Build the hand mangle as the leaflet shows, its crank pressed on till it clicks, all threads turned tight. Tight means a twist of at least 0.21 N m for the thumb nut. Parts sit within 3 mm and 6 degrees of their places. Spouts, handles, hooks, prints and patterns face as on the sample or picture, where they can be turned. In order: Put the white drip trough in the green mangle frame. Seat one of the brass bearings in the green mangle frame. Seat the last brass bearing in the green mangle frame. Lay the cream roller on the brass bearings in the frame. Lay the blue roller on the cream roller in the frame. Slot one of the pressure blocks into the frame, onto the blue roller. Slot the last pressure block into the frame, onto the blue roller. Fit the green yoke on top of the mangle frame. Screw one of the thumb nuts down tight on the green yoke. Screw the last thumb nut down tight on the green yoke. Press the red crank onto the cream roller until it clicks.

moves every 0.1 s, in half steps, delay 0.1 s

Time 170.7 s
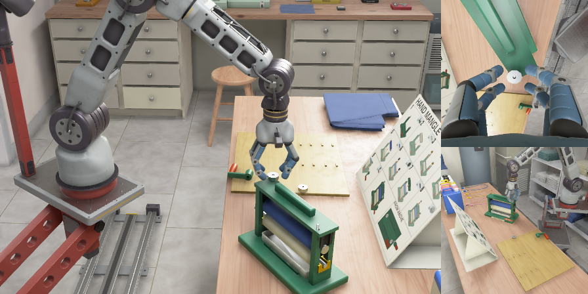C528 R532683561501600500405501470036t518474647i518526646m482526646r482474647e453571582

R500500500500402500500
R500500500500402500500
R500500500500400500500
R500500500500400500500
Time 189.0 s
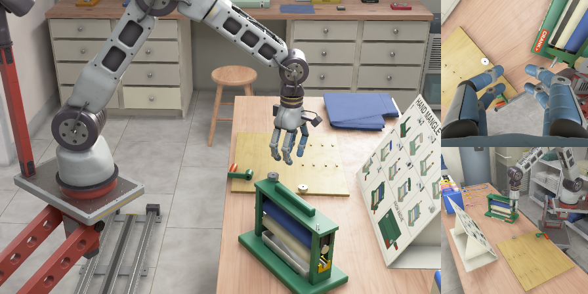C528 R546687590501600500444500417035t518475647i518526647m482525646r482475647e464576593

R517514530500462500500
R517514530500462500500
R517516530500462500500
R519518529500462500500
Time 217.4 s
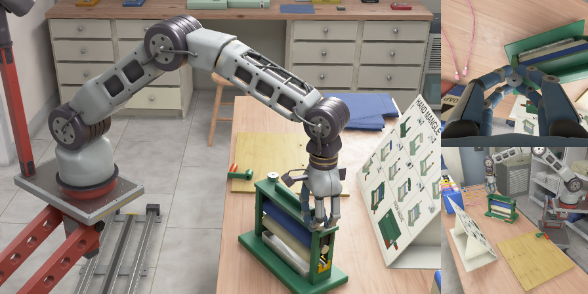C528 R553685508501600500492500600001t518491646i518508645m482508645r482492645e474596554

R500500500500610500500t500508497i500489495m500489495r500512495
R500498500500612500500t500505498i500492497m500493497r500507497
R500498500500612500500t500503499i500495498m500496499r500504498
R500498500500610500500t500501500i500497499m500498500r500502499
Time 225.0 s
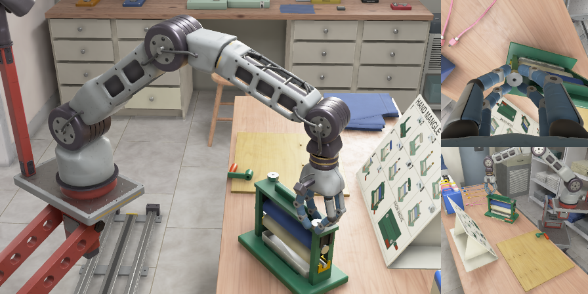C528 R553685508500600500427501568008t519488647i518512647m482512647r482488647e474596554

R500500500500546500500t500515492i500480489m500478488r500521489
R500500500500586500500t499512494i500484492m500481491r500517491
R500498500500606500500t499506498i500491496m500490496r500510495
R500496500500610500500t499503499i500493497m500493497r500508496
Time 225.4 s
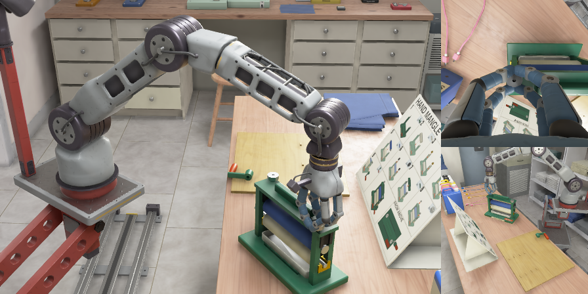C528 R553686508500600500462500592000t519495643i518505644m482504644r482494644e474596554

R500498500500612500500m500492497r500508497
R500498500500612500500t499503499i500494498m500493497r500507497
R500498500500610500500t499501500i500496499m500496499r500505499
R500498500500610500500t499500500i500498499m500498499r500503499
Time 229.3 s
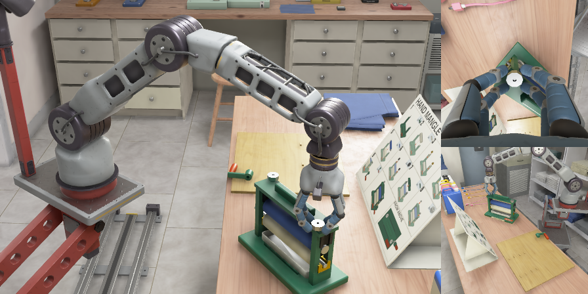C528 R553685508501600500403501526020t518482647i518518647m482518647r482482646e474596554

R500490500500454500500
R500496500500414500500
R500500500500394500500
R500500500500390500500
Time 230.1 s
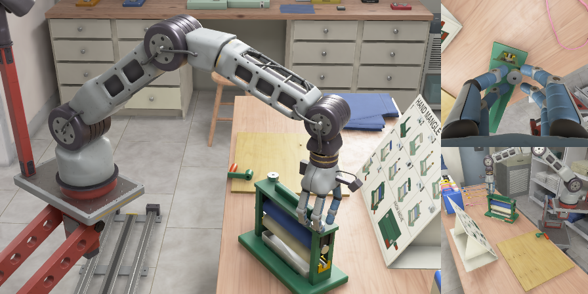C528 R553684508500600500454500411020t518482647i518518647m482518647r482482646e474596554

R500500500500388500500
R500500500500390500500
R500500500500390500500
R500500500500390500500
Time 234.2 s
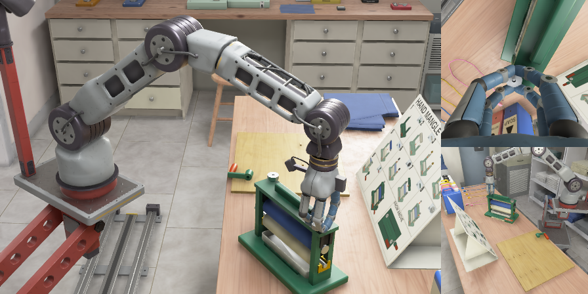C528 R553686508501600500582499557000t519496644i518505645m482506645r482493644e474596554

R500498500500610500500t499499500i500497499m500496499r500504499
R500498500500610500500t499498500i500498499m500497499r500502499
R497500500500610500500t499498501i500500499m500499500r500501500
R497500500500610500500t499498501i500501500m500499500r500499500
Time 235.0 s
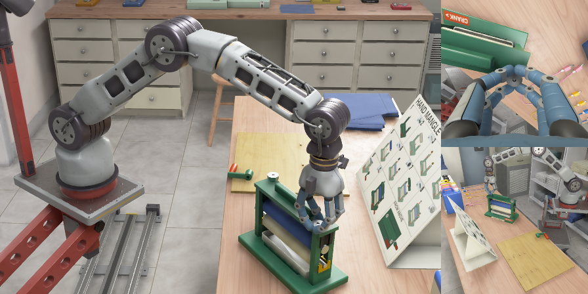C528 R553686508500600500550500413000t519492645i518507645m482508645r482492645e474596554

R499500501500610500500i500501501m500501501
R500500500500610500500
R500500500500610500500i500501500
R500502500500610500500
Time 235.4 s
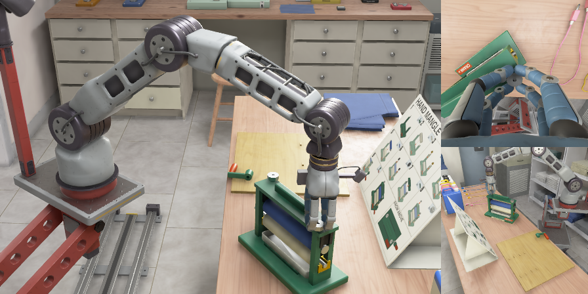C528 R553686508501600500470500404001t518491646i518508646m482509646r482491646e474596554

R500502500500612500500
R500500500500612500500
R499500501500610500500
R499500501500610500500
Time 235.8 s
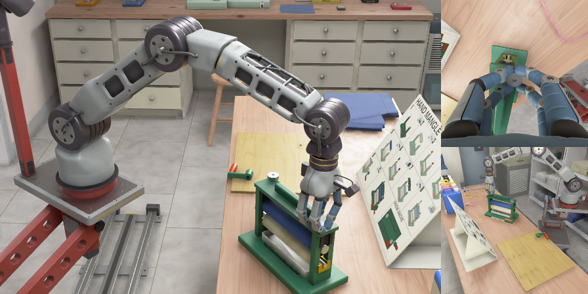C528 R553686508501600500414501449001t518491646i518508646m482509646r482491646e474596554

R500500500500610500500
R500502500499602501500
R500502500499564501500
R500500500500524500500
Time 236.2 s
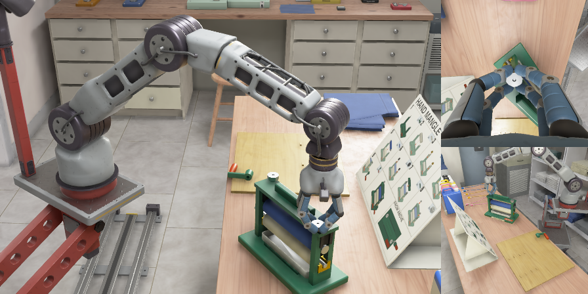C528 R553686508500600499402501522001t518491646i518508646m482509646r482490646e474596554

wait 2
Rt500499501i500501501r500499501
Rt500497501i500503501m500502500r500497501
Rt500494500i500507500m500506500r500494500
Rt500492500i500509500m500508500r500492500
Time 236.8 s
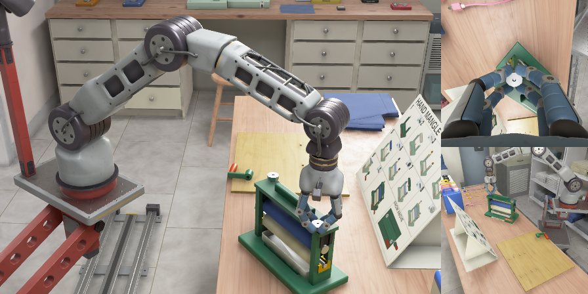C528 R553686508501600500403501526004t518489647i518509646m482510646r482489647e474596554

Ri500508500m500508500r500493500
Rm500505500r500496500
Rm500502500
R500492500
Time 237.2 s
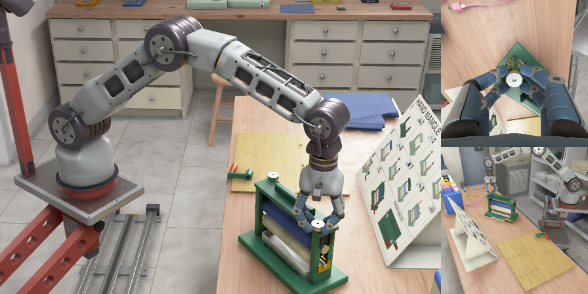C528 R553686508501600500403501526020t518482647i518518646m482518646r482482646e474596554

R500486500500494500500
R500490500500456500500
R501498501500414500500
R500500500500396500500
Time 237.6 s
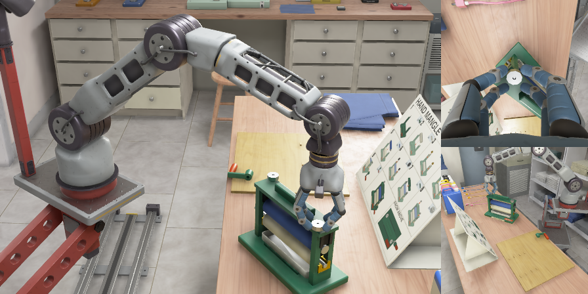C528 R553684508501600500400501494020t518482647i518518646m482518646r482482646e474595555

R500500500500392500500
R500500500500392500500
R500500500500392500500
R500500500500392500500
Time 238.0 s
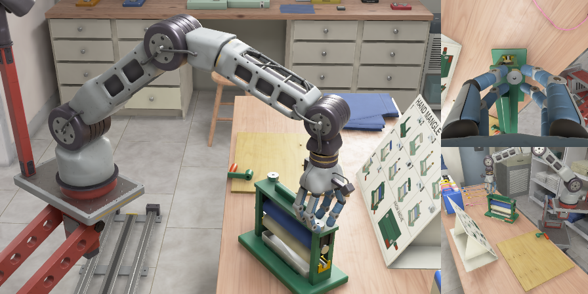C528 R553684508501600500428500430020t518482647i518518646m482518646r482482646e474595555

R500500500500392500500
R500500500500392500500
R500500500500392500500
R500500500500392500500
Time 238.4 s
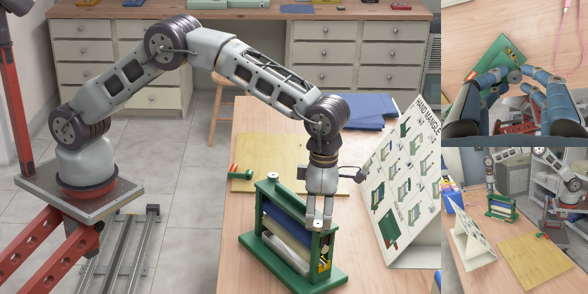C528 R553684508501600499511499401020t518482647i518518646m482518646r482482646e474595555

R500500500500392500500
R500500500501392501500
R500500500501392501500
R500500500500392500500
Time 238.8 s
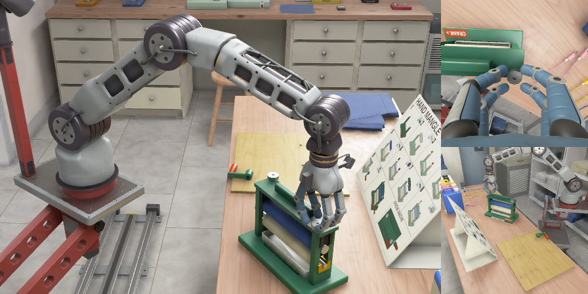C528 R553684508500600500580500440020t518482647i518518646m482518646r482482646e474596554

R500500500500390500500
R500500500500390500500
R500500500500392500500
R500498500500392500500
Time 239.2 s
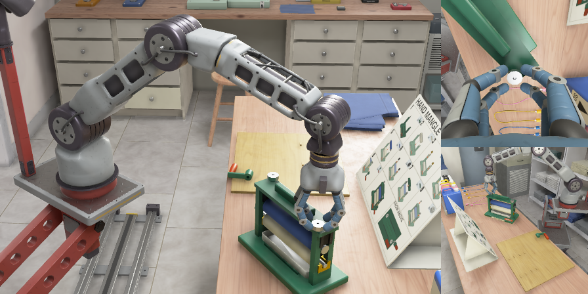C528 R553684508500600500600500507020t518482647i518518646m482518646r482482646e474595555

R500500500500392500500
R500500500500392500500
R500500500500392500500
R500500500500392500500
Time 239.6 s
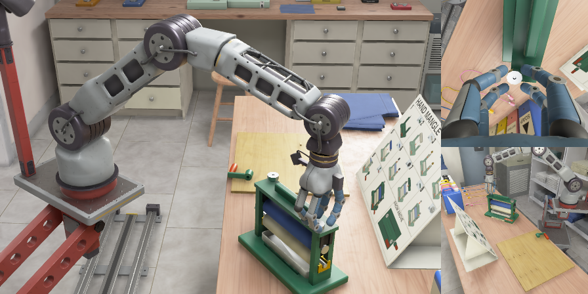C528 R553684508501600499564500577020t518482647i518518646m482518646r482482646e474595555

R500500500500392500500
R500500500500392500500
R500500500500392500500
R500500500500392500500
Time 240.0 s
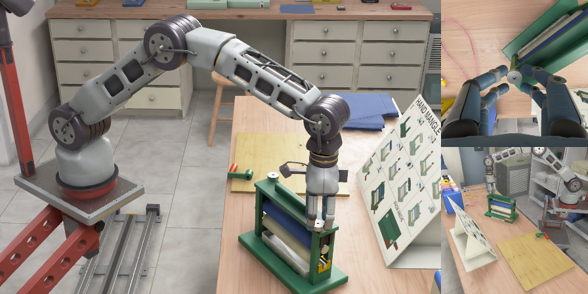C528 R553684508501600500478501598020t518482647i518518646m482518646r482482646e474595555

R500500500500398500500
R500500500500436500500
hold
hold
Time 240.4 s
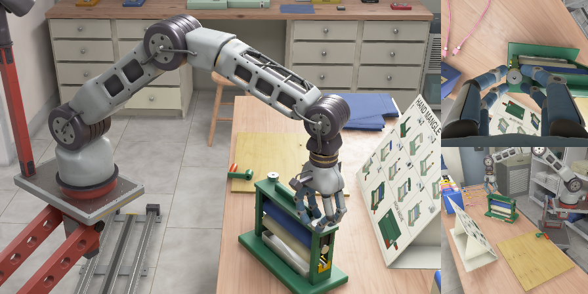C528 R553684508501600500435501576020t518482647i518518646m482518646r482482646e474595554

R500500500500500500500
hold
R500502500t500502500i500499500m500499500r500501500
R500506500t500505500i500496500m500496500r500504500
R500510500
R500510500t500505500i500496500m500496500r500504500
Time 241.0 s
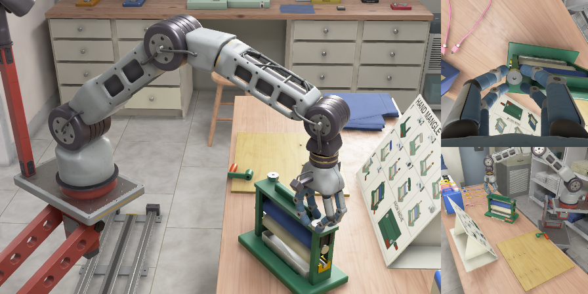C528 R553685508501600500435501576015t518485647i518517646m482516646r482484646e474596554

R500506500i500496500m500496500r500504500
Ri500496500m500496500r500504500
R500502500500506500500t500508497i500489496m500489496r500511496
R500502500500536500500t500517492i500478489m500478489r500522489
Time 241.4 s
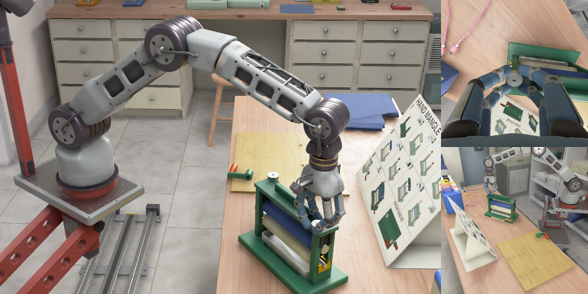C528 R553686508501600500435501576008t518488647i518512646m482512647r482488646e474596554

R500500500500566500500t500512495i500486493m500484493r500515493
R500498500500580500500i500489495
R500496500500584500500t499506498i500491496m500490496r500510496
R500498500500584500500t499504498i500493497m500492497r500508497
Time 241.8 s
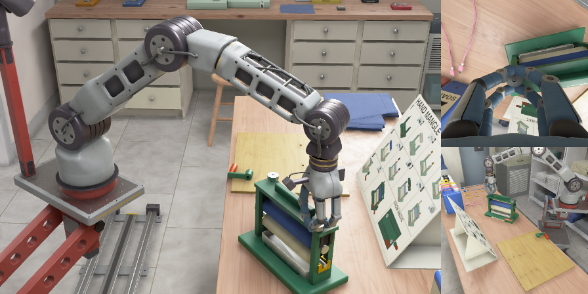C528 R553686508501600500486500599000t519495645i518506644m482506644r482494644e474596554

R500498500500584500500t499502499i500495498m500495498r500505498
R500498500500584500500t499501499i500498499m500497499r500503499
R500498500500578500500t499500500i500500501m500499500r500501500
R500498500500550500500r500500501
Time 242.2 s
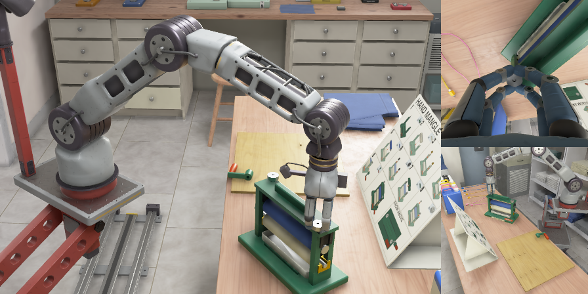C528 R553686508501600500545500589000t519492645i518506644m482508645r482494645e474596554

Rt500501500
Rt500502500i500502501m500499500r500498501
Rt500502500i500503501
R500500500500508500500t500501500i500504501m500500499r500497501
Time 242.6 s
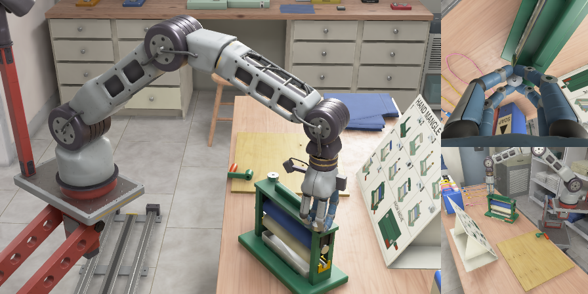C528 R553686508501600500552500585000t519492646i518506645m482509646r482494645e474596554

R500500500500546500500m500501500
R500500500500580500500r500496501
R500500500500562500500i500504501
R500500500500524500500i500505501r500494501
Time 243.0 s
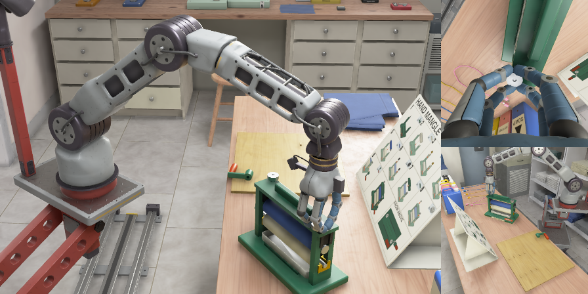C528 R553686508501600499581500559000t519491647i518505645m482511646r482495645e474596554

Ri500506502r500494502
hold
R500498500500510500500
R500498500500548500500
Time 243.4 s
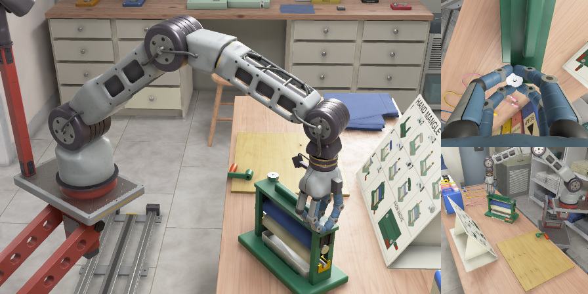C528 R553686508501600500583500555000t519491647i518505644m482511646r482495644e474596554

R500500500500580500500
R500500500500562500500
R500498500500526500500
hold
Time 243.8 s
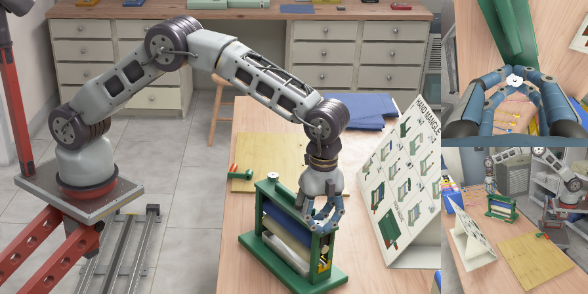C528 R553686508500600500598500520000t519490647i518504644m482511646r482497644e474596554

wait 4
R500496500
hold
hold
Rt500501500i500503501m500499500r500496501
Rt500501500i500501500m500499500r500499500
Rt500499500m500501500
Ri500502500
Rt500498500m500502500r500498500
Ri500503500m500502500r500497500
Rt500495500i500508501m500505500r500492501
Rt500494500i500514502m500506500r500485502
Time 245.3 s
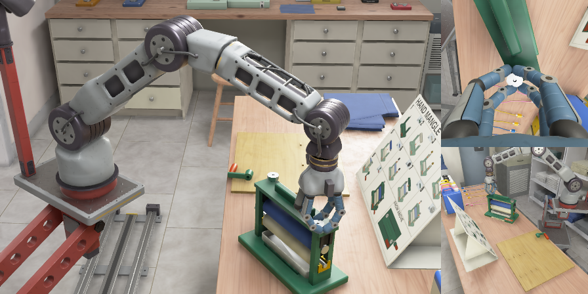C528 R553686508500600500598500520001t519487647i518504644m482514647r482497643e474596554

Ri500518503m500504500r500481503
Ri500521504r500478504
Ri500523505r500476505
Ri500512502r500487502
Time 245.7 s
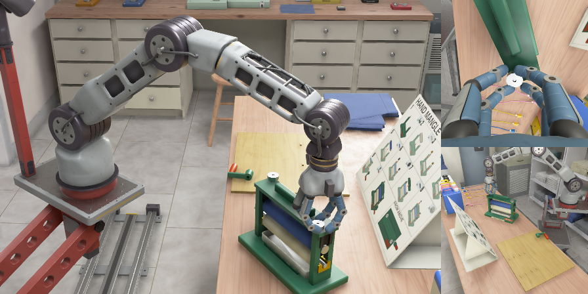C528 R553685508501600499598499519020t519482647i518518646m482518647r482482646e474596554

Ri500498500r500502500
Ri500493500r500507500
Rr500507500
Ri500496500r500504500
